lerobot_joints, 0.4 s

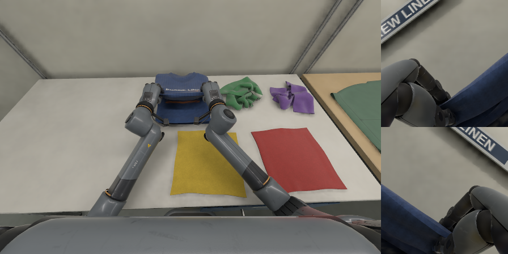R joints 9 18 -34 103 -43 -34 62, 630 -62 955, 72 12 -68, 67 11 73, 4, tips 16 32 125, 24 54 126, 6 52 127, -13 47 121. L joints 0 13 -23 109 -33 -27 44, 623 136 952, 73 -9 -68, -68 9 -73, 3, tips 17 -34 124, 24 -53 126, 6 -53 126, -13 -48 122. Torso joints 657. Base. Head 0 55. Camera 123 0 1401, 57 0 -82, 0 -100 0
{"right_j1.pos": 8.9, "right_j2.pos": 17.9, "right_j3.pos": -34.0, "right_j4.pos": 103.3, "right_j5.pos": -43.5, "right_j6.pos": -33.7, "right_j7.pos": 62.4, "right_grip.pos": 4, "right_thumb_x.pos": 16.2, "right_thumb_y.pos": 32.0, "right_thumb_z.pos": 124.6, "right_index_x.pos": 24.0, "right_index_y.pos": 53.7, "right_index_z.pos": 125.8, "right_middle_x.pos": 5.6, "right_middle_y.pos": 52.0, "right_middle_z.pos": 126.6, "right_ring_x.pos": -12.5, "right_ring_y.pos": 46.8, "right_ring_z.pos": 120.7, "left_j1.pos": -0.1, "left_j2.pos": 13.3, "left_j3.pos": -22.5, "left_j4.pos": 108.9, "left_j5.pos": -33.0, "left_j6.pos": -26.8, "left_j7.pos": 44.2, "left_grip.pos": 3, "left_thumb_x.pos": 16.6, "left_thumb_y.pos": -33.9, "left_thumb_z.pos": 124.4, "left_index_x.pos": 24.0, "left_index_y.pos": -52.9, "left_index_z.pos": 125.7, "left_middle_x.pos": 5.6, "left_middle_y.pos": -53.1, "left_middle_z.pos": 125.9, "left_ring_x.pos": -12.6, "left_ring_y.pos": -48.0, "left_ring_z.pos": 121.6, "t1.pos": 656.8, "forward.pos": 0.0, "left.pos": 0.0, "turn_left.pos": 0.0, "pan.pos": 0.0, "tilt.pos": 55.0}

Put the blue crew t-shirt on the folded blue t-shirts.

{"right_j1.pos": 1.0, "right_j2.pos": 16.1, "right_j3.pos": -33.1, "right_j4.pos": 103.6, "right_j5.pos": -55.9, "right_j6.pos": -27.9, "right_j7.pos": 69.8, "right_grip.pos": 0, "right_thumb_x.pos": 23.2, "right_thumb_y.pos": 78.7, "right_thumb_z.pos": 99.6, "right_index_x.pos": 22.0, "right_index_y.pos": 25.6, "right_index_z.pos": 111.6, "right_middle_x.pos": 5.6, "right_middle_y.pos": 34.9, "right_middle_z.pos": 117.2, "right_ring_x.pos": -11.8, "right_ring_y.pos": 41.7, "right_ring_z.pos": 118.1, "left_j1.pos": -7.8, "left_j2.pos": 11.4, "left_j3.pos": -22.4, "left_j4.pos": 108.5, "left_j5.pos": -45.9, "left_j6.pos": -19.2, "left_j7.pos": 53.4, "left_grip.pos": 0, "left_thumb_x.pos": 23.5, "left_thumb_y.pos": -78.7, "left_thumb_z.pos": 99.9, "left_index_x.pos": 21.8, "left_index_y.pos": -25.1, "left_index_z.pos": 111.0, "left_middle_x.pos": 5.6, "left_middle_y.pos": -38.9, "left_middle_z.pos": 117.6, "left_ring_x.pos": -11.9, "left_ring_y.pos": -41.5, "left_ring_z.pos": 118.4, "t1.pos": 657.1, "forward.pos": -0.2, "left.pos": 0.0, "turn_left.pos": 0.0, "pan.pos": 0.0, "tilt.pos": 54.9}
